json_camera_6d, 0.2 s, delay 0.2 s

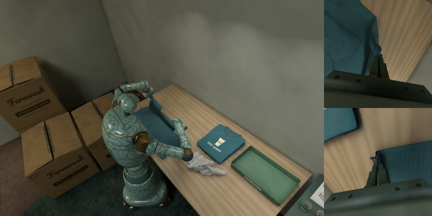R 190 238 1727, 34 59 73, -74 65 -17, 5. L -98 -92 1976, 34 58 74, 74 -65 17, 3. Base. Camera 1428, -14 -73 -67
{"right": {"position": [0.190, 0.238, 1.727], "rotation": [0.576, 0.486, -0.657, -0.744, 0.645, -0.174], "gripper": 0.005}, "left": {"position": [-0.098, -0.092, 1.976], "rotation": [-0.577, -0.493, 0.652, 0.744, -0.646, 0.171], "gripper": 0.003}, "base": [0.000, 0.000, 0.000]}

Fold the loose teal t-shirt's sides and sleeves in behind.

{"right": {"position": [0.190, 0.238, 1.728], "rotation": [0.576, 0.486, -0.658, -0.744, 0.646, -0.174], "gripper": 0.006}, "left": {"position": [-0.098, -0.091, 1.977], "rotation": [-0.577, -0.493, 0.652, 0.744, -0.646, 0.170], "gripper": 0.005}, "base": [0.000, 0.000, 0.000]}
